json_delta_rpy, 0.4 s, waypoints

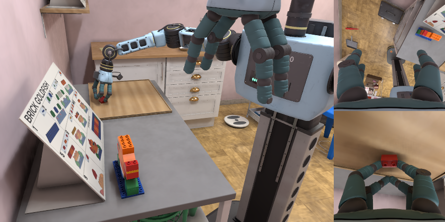R 418 -659 34, 30 0 -95, 1 100 0, 25, tips 19 -21 130, 19 21 131, -19 6 126, -19 -5 126. L 559 164 406, 0 0 -100, 0 -100 0, 112, tips 19 66 131, 19 -66 131, -19 -66 131, -19 66 131. Base. Camera 837 367 511, -56 -69 -45, -79 61 4

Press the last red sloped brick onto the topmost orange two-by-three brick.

{"right": {"position": {"x": 7.5, "y": 23.7, "z": 41.5}, "rotation": {"roll": 0.1, "pitch": 0.1, "yaw": 3.6}, "grip": 0.09, "thumb": {"thumb_x": 0.0, "thumb_y": 20.9, "thumb_z": -8.0}, "index": {"index_x": 0.0, "index_y": -32.0, "index_z": -16.0}, "middle": {"middle_x": 0.0, "middle_y": -13.9, "middle_z": -7.6}, "ring": {"ring_x": 0.0, "ring_y": 14.2, "ring_z": -8.9}}, "left": {"position": {"x": 0.1, "y": -0.2, "z": 0.2}, "rotation": {"roll": 0.0, "pitch": -0.1, "yaw": 0.0}}}
